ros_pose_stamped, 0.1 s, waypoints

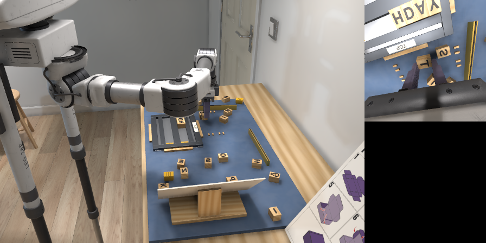R 623 282 60, 0 0 -100, -20 98 0, 29. Base. Camera 744 -839 677, -16 85 -50, 98 18 -3
pose: {position: {x: 0.6229, y: 0.2820, z: 0.0605}, orientation: {x: 0.103, y: -0.995, z: 0.000, w: 0.000}}
gripper: {position: 0.0289}
base: {forward: 0.0000, left: 0.0000, turn_left: 0.000}

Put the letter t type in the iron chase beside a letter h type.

pose: {position: {x: 0.6174, y: 0.2769, z: 0.0721}, orientation: {x: 0.053, y: -0.999, z: 0.000, w: 0.000}}
gripper: {position: 0.0240}
base: {forward: -0.0004, left: -0.0004, turn_left: 0.000}
